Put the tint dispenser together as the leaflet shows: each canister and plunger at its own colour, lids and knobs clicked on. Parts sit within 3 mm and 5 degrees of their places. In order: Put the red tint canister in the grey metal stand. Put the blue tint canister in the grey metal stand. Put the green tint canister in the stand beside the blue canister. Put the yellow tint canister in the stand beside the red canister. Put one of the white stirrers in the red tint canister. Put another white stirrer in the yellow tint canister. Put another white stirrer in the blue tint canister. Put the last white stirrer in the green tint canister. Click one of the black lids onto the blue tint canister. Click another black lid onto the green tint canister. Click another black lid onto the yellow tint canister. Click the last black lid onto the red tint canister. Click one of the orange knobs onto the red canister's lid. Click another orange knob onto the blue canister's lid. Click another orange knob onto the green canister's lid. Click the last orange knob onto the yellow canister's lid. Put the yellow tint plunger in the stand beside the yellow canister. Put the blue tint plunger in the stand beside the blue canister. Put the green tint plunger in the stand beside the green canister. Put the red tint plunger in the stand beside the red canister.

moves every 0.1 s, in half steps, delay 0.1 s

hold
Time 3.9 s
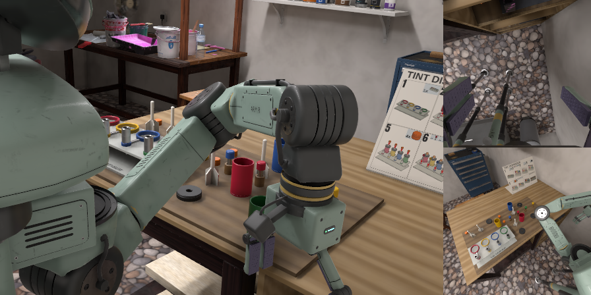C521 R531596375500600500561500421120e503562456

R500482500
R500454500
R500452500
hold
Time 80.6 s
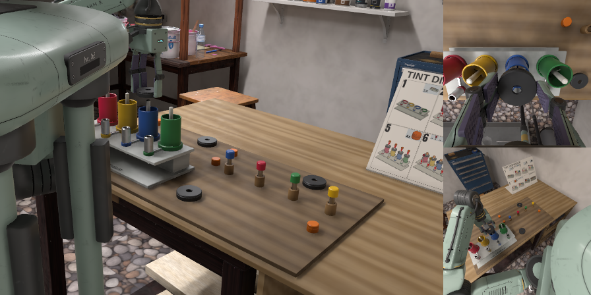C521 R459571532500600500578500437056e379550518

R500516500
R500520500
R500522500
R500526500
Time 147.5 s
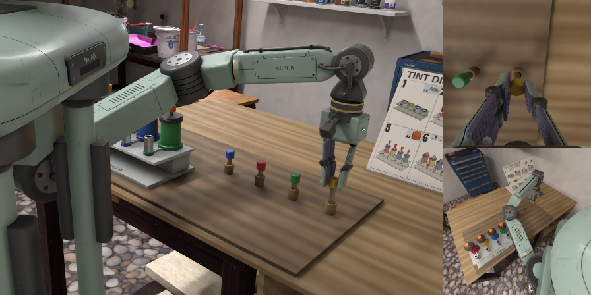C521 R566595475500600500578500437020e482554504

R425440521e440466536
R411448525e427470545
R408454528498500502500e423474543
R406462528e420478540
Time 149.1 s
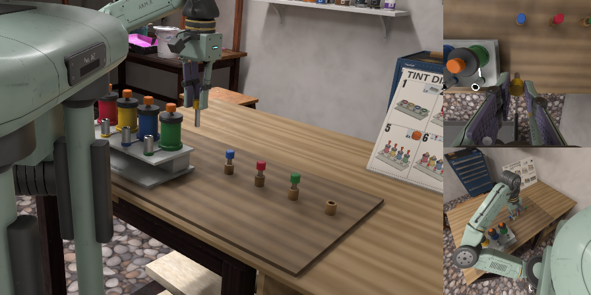C521 R486567501501600500578499437020e408549527

R402492539e386492467
R400494540e384496457
R402496541e390498448
R405500545e397500442
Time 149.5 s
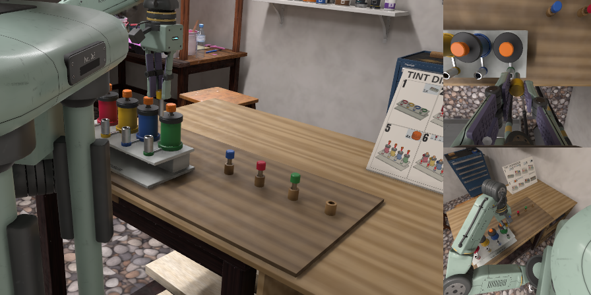C521 R465565509501600500578500437020e384548519

R403504547e402502437
R407510548e413508439
R412518552e426514445
R421528556e441522458
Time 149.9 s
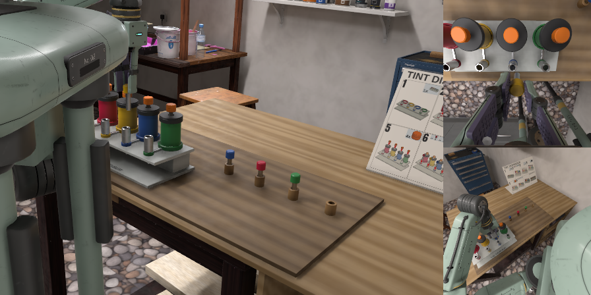C521 R444567519501600500578500437020e364550506

R435534555e452518462
R456534545e467504466
R475528531e482502479
R491516518
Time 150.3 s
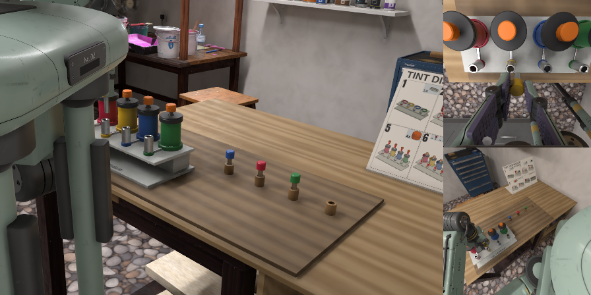C521 R432573530500600500578500437020e357552499

R499506506
hold
hold
R500500500
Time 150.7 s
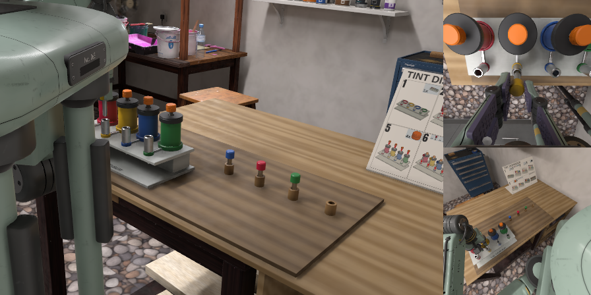C521 R432575531500600500578500437020e357553499

hold
R500504500
R500510500
R500516500
R500518500
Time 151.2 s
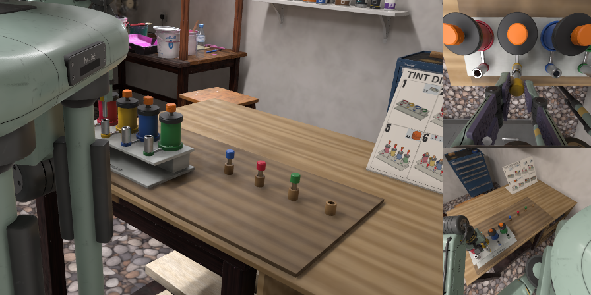C521 R432577531500600500578500437020e356554499

R500524500e492504491
R500534500e488494480
R498536500e488492478
R498534500e489502488
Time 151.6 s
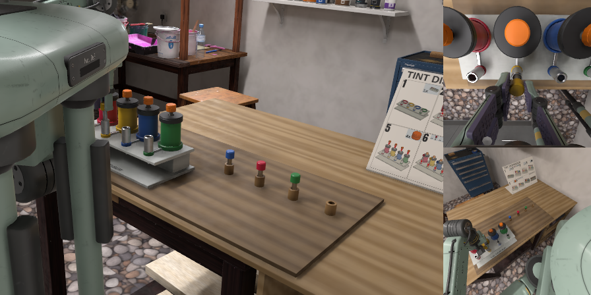C521 R431584531500600500578500437020e354554496

R500530500e493510497
R500522500e496510501
R500510500e498504500
R500502500
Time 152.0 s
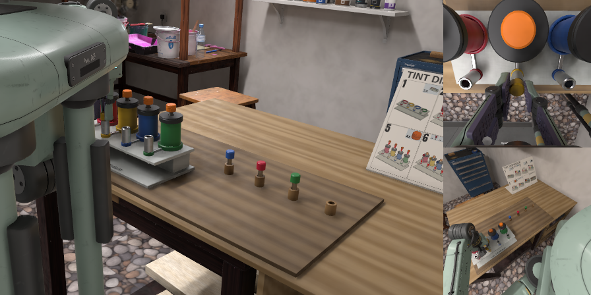C521 R431588531500600500578500437020e353555496

hold
hold
R500502500500500500514
hold
R500500500
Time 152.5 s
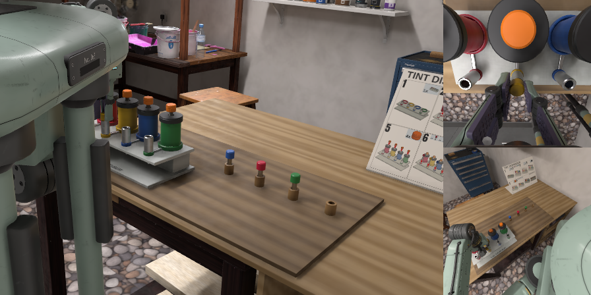C521 R431589531500600500578500437024e353555496

hold
hold
hold
R500490500
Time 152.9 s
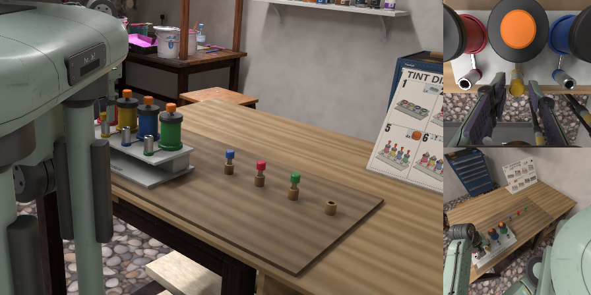C521 R431589531500600500578500437034e353555496

R500474500
R508450498
R520426496
R542418494e545444512
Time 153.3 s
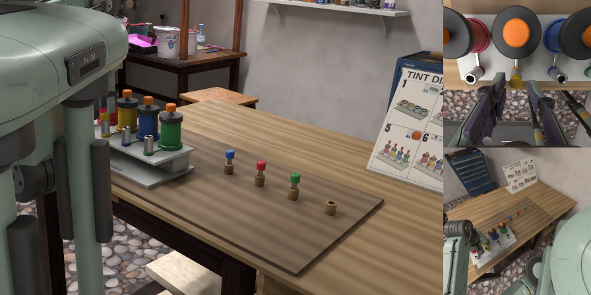C521 R433578531500600500578500437034e356550497

R566428491e558438517
R585446488500500500508e569446530
R597460485e579470552
R603474486e584492567
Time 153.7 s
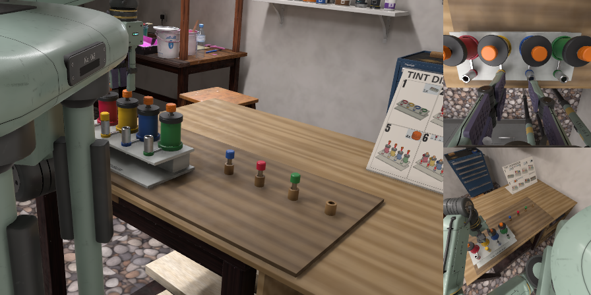C521 R450565528500600500578500437039e371540504

R603488486e588498565
R607498485e591502560
R605506484e591504552
R605514484e591502541
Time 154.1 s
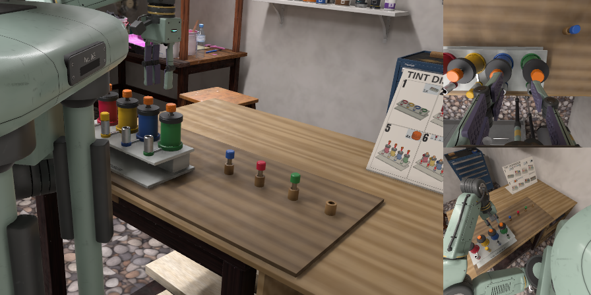C521 R473564525499600500578500437042e391539517

R603522486e593514541
R601532487e590518536
R597544487e582512523
R589554487e573516519
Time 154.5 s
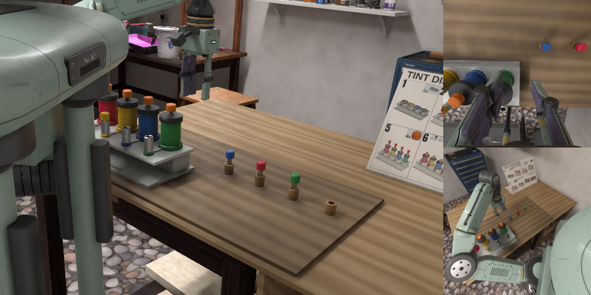C521 R495571522499600500578501437042e411542524

R583564488e573540531
R568574493e559550531
R554586494e541546525
R534580496e519536517
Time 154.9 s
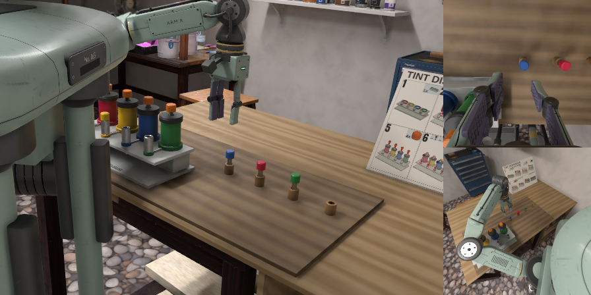C521 R510586520499600500578501437042e424550529

R516562497e504526511
R504538499
hold
R500502502
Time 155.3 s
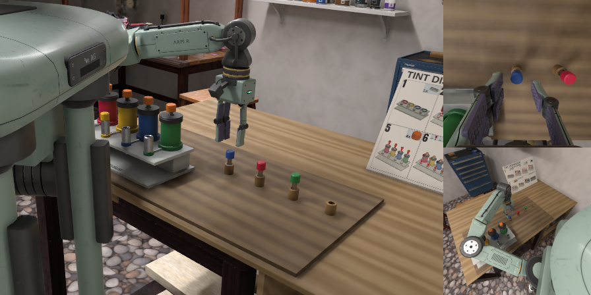C521 R512595519500600500578500437042e425554531

hold
hold
R500512500
R500524500
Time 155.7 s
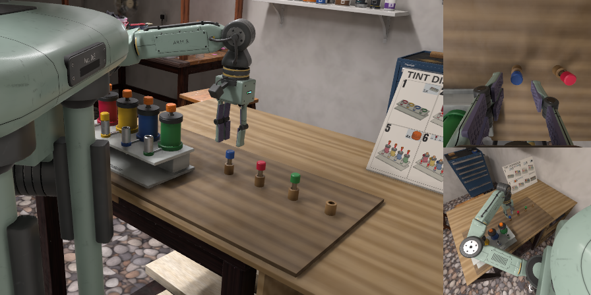C521 R512596520500600500578500437042e425554531

R500534502
R500538500
R500530500
R500520500
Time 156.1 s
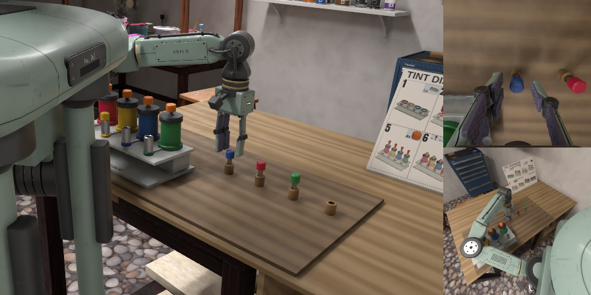C521 R513603520500600500578500437042e425558533

R500510500
hold
hold
R500500500500502500468
hold
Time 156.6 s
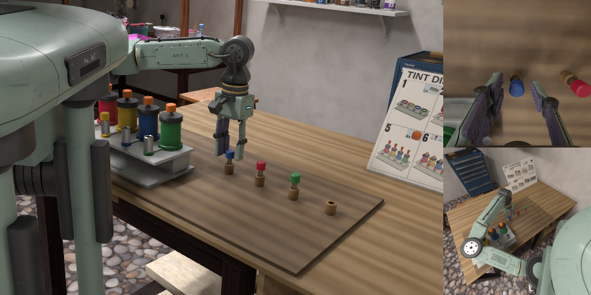C521 R512604520500600500578500437042e424559533

hold
hold
hold
hold
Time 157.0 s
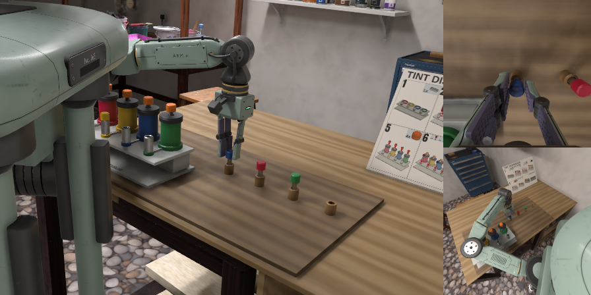C521 R512605520500600500577500437021e425559533

hold
hold
R500490500
R500474500e501482494
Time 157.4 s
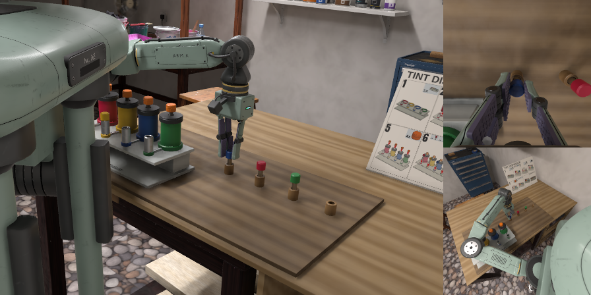C521 R512604520500600500578500437020e425559533

R498448498e500470488
R491424494e499462484
R477412488e488460482
R459412479
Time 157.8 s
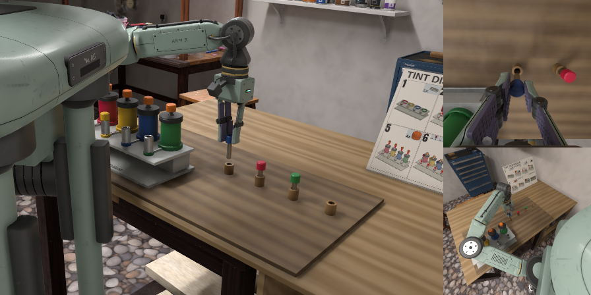C521 R510589518500600500577500437020e423551530

R441424471
R426434465
R418448463
R411456462e430486483
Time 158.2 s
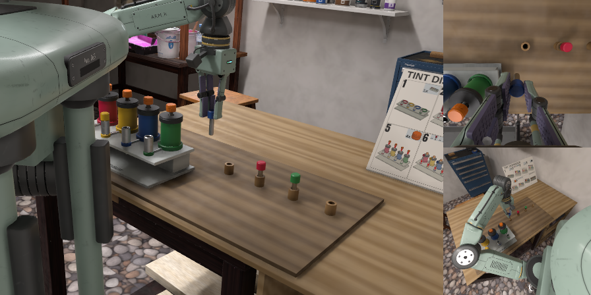C521 R495574511501600501577500437020e412546526

R406466465e423492482
R402474468e421502483
R397480475
R395488482
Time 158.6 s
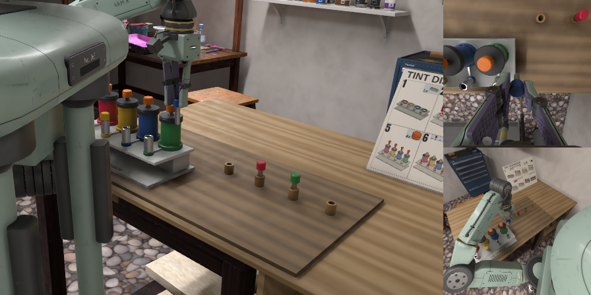C521 R475568505501600501577500437020e395546522

R395498494
R396508512e404530468
R411520535e404522455
R434530558e426524463
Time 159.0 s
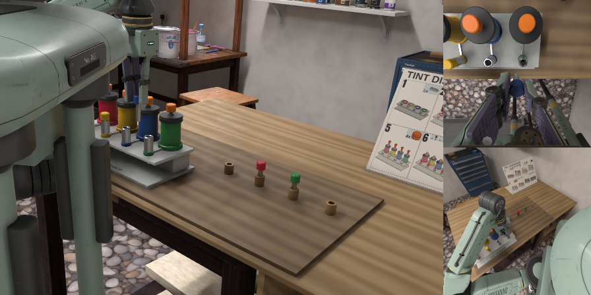C521 R453569507501600500577500437020e375553516

R459532563e452518475
R480526553e469500475
R492516534e484490479
hold
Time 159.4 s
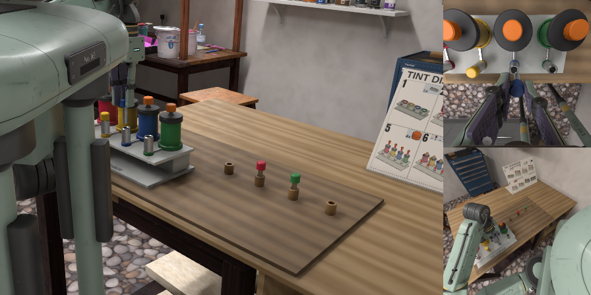C521 R448575518500600500577500437020e367554511

R501502504
hold
hold
R500506502e495496495
R501514504e491490487
